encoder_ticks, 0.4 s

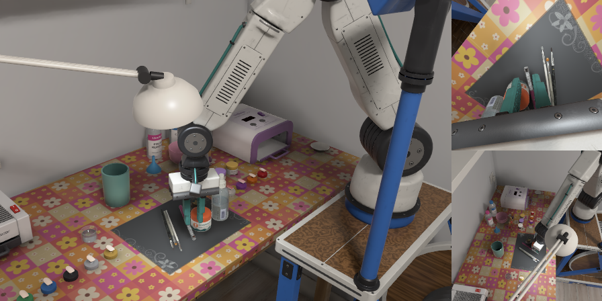R joints -48 25 126 0 29 77, 545 318 64, 0 0 -100, 48 88 0, 21. Camera -125 968 731, 59 -67 -46, -73 -68 4
1498,2334,3477,2046,2382,2925,21

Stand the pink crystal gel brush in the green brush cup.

1498,2395,3477,2046,2320,2925,21
